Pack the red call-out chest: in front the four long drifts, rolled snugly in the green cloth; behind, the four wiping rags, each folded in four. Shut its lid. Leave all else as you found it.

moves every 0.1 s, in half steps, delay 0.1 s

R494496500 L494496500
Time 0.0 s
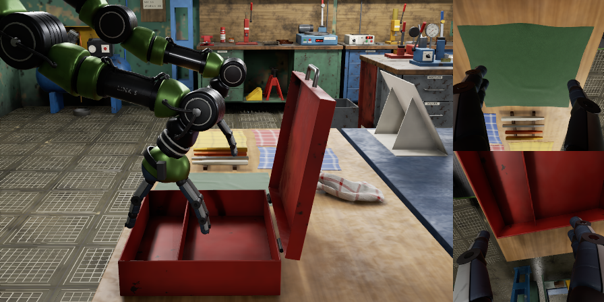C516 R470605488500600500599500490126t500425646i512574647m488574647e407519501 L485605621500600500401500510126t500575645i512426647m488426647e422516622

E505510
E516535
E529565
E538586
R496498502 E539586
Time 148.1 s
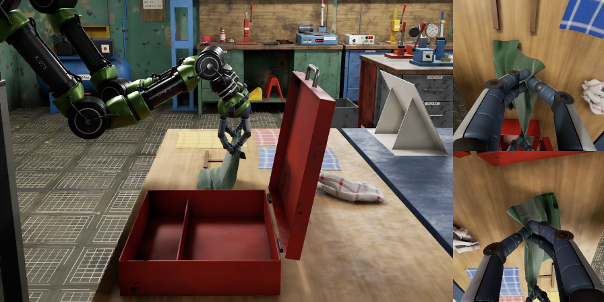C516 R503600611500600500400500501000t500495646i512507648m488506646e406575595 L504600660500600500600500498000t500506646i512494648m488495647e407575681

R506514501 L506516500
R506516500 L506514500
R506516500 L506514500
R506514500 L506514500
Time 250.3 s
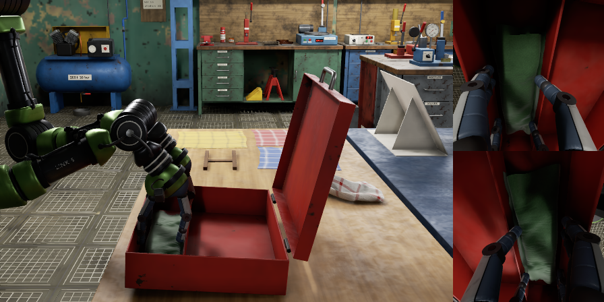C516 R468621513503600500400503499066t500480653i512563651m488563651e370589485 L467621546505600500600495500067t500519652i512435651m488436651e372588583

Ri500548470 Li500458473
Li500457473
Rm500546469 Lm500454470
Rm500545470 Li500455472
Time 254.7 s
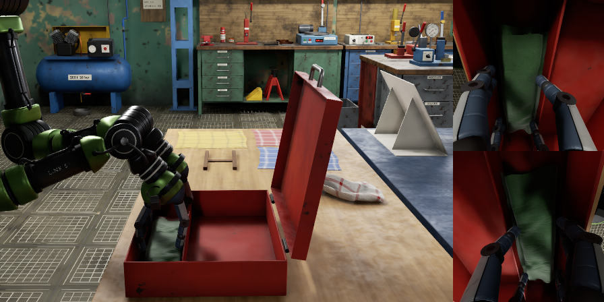C516 R467625513506600501400506499063t500477653i512554650m488560652e366589484 L467625546507600500600493500066t500521653i512437652m488438651e369589584

Ri500553472m500549469 Li500453470
Ri500553471m500548470
Ri500553469 Li500453470m500451468
Ri500553468m500547471 Lm500452469
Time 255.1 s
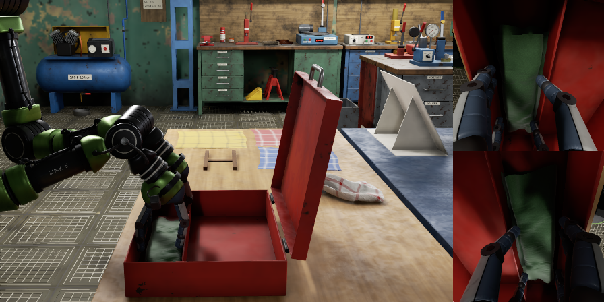C516 R467625513506600501400506499065t500477653i512559651m488561653e366589484 L466625546506600499600494500066t500521653i512438651m488438652e370589584

Rm500546471 Li500453471
Rm500545472 Li500453471m500453470
Rm500544473 Lm500454471
Ri500552467m500543474 Lm500455472
Ri500551468m500542475 Li500452470m500456472
Rm500540476 Lm500457474
Rm500539476 Lm500459474
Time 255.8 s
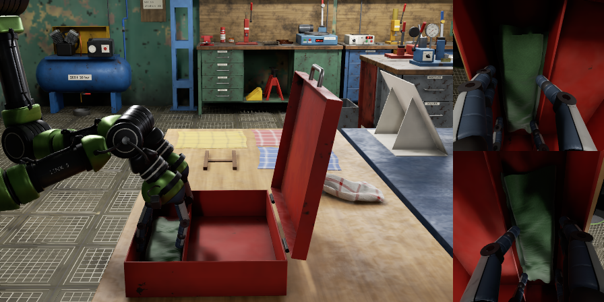C516 R466625513505600500400505499066t500476653i512559653m488560653e367589484 L466625546506600499600494500066t500521653i512438651m488438653e370589584

Ri500550469m500537477 Lm500460475
Rm500536478 Li500451469m500461476
Ri500550470m500540480 Lm500463477
Ri500549470m500544480 Lm500465478
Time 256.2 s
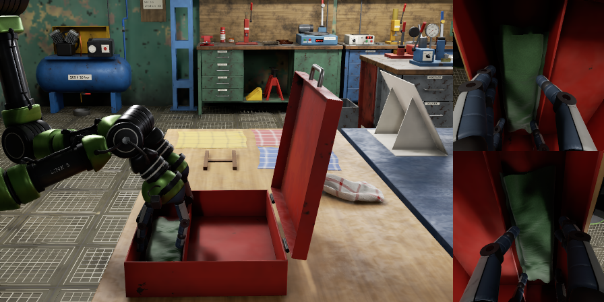C516 R466625513505600500400505499063t500476653i512559653m488552650e367589484 L466625546506600499600494500066t500522653i512438651m488438653e370589584

Ri500548471m500546479 Lm500466479
Ri500547472m500548478
Rt500470496i500519489m500514493 Lt500530497i500482490m500486493
Rt500499492i500506492m500503495 Lt500503493i500496494m500499496
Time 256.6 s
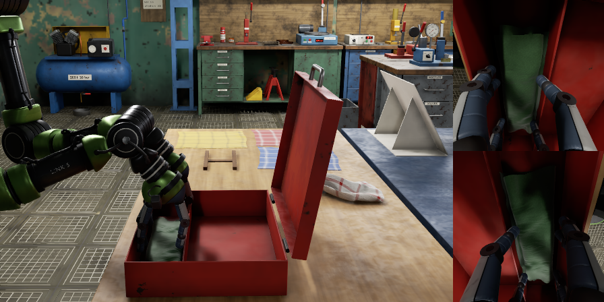C516 R467625513505600500400505499063t500476653i512559653m488553651e367589484 L466625546506600499600494500063t500522653i512438652m488444650e370589584

Rt500502493i500505493m500501496 Lt500501494i500498495m500502497
Ri500504495m500495498 Lt500501496i500500496m500506498
Ri500497497m500489499 Li500505497m500510499
Ri500494498m500488500 Li500507498m500512500
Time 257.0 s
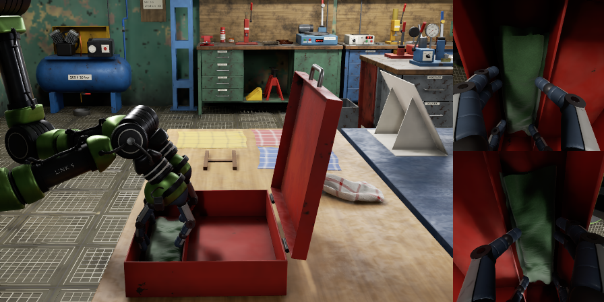C516 R467626513501600500400501499053t500479645i512552648m488548647e369589485 L467626547502600500600498501055t500520645i512445648m488450647e371588583

Ri500492499m500488500 Li500510499m500512500
Ri500489499m500488500 Li500512500m500512500
Ri500488500m500488500 Li500513500m500512500
Ri500488500m500488500 Li500512500m500512500
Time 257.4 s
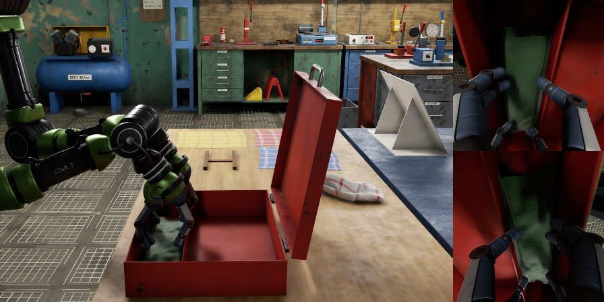C516 R466626513500600500400500499042t500478646i512540647m488533647e369589485 L466626547500600500600500501044t500522645i512457646m488464647e372588583

Ri500488500m500490500 Li500512500m500512500
Ri500488500m500495500 Li500512500m500505500
Rt500504498i500497499m500497499 Li500512500m500505500
Rt500516494i500490497m500488496 Lt500495499i500502499m500504499
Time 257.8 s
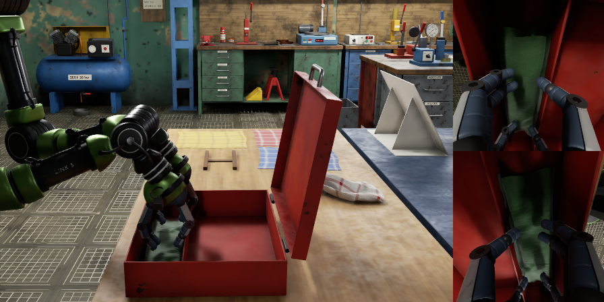C516 R466626513500600500400500499030t500478646i512526647m488523647e369589485 L466626547500600500600500501031t500522645i512472647m488476647e372588583

Rt500499500i500495500m500498500 Lt500483494i500509497m500514496
Rt500505499i500493499m500495499 Lt500474488i500516494m500521492
Rt500491503i500499501m500504502 Lt500483492i500514496m500516495
Ri500500501 Lt500515506i500498503m500492504
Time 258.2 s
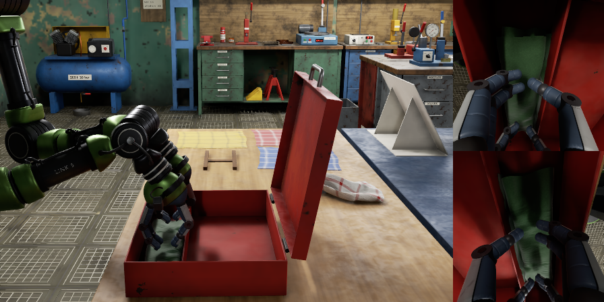C516 R466626513500600500400500499017t500484644i512520646m488517645e369589485 L466626547500600500600500501000t500503638i512484643m488491642e372588583

hold
hold
Lm500494501
Rm500501500
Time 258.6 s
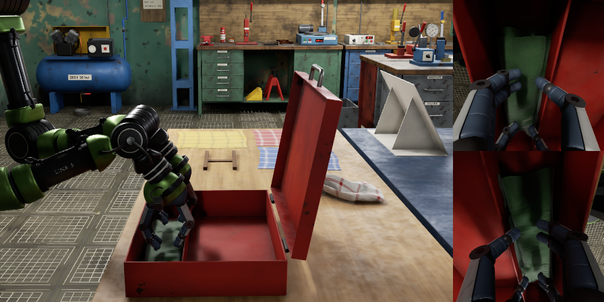C516 R466626513500600500400500499025t500478645i512521647m488520646e369589485 L466626547500600500600500501023t500521646i512480647m488481647e372588583

Lt500501500
hold
Lt500502500
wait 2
R498494500 L498494500t500502500
R498488500 L498488500
R498478500 L498478500
